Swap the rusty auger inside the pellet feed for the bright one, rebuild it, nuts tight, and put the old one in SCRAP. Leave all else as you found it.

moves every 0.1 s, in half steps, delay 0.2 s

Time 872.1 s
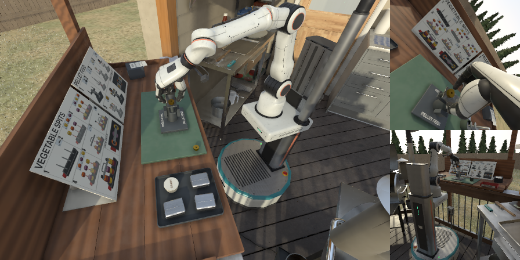C546 R479628426495597525402500480027t521533677i521600678m509562605r486557593l470556584e603557471

R477504451
R449502501i502491499
R479498549
R531498555i500499500
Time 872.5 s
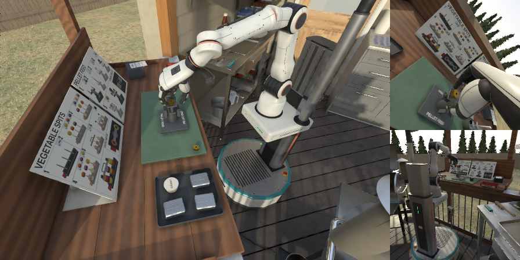C546 R474629421495596526402500480027t521533677i522600678m509562605r486557593l470556584e598558468

R548496499
R527498438i499500500
R476502450i501497499
R447502502i502490499
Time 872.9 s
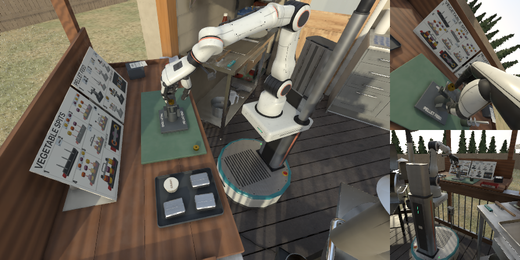C546 R480628419494597525402499480029t521533677i520605679m509562605r486557593l470556584e603557471

R477500550i500497500
R532498554
R548494499
R527498438i500500499
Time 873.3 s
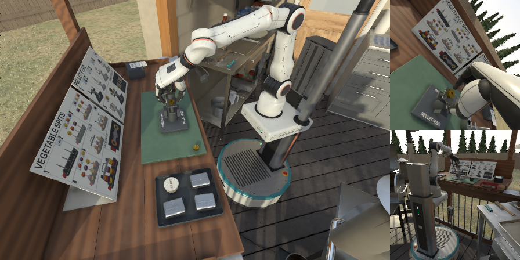C546 R477629426495597525402500480027t521533677i521600678m509562605r486557593l470556584e603557471

R487506451i501498499
R462508498i502491499
R465502521
R486500512i500499500
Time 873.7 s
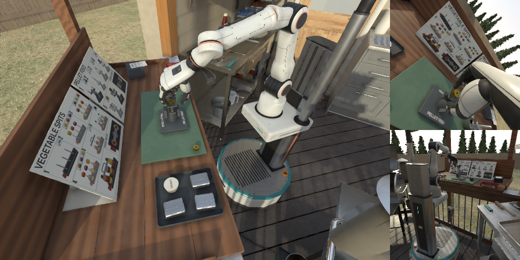C546 R475629420495596526402500480027t521533677i522600678m509562605r486557593l470556584e600558469

hold
hold
hold
hold
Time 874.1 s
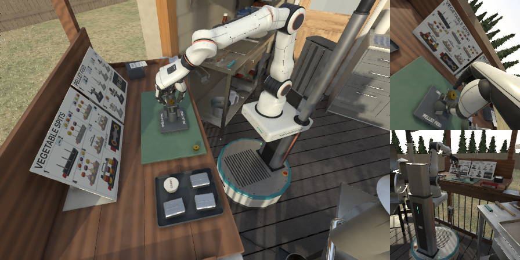C546 R475629420495597525402500480026t521533677i522600678m509562605r486557593l470556584e599558468

Rt500502500i499499500
Rt500508500i499493500
Rt500512500i500489500
Rt500511500i501488500
Rt500500499i500498500
Rt501503499i501497499m500500499r500501499l500500499
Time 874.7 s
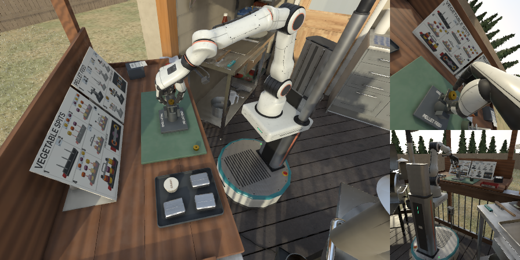C546 R475629420495597525402500480013t521542677i521591678m509562605r486557593l470556584e599558468

Rt501509497i501492497m500499495r500500496l501500496
Rt501515496i502487496r500500496l501501496
R501494502m500500495r500500496l501501496
R501476502t501513497m500500495r500500496l501501496
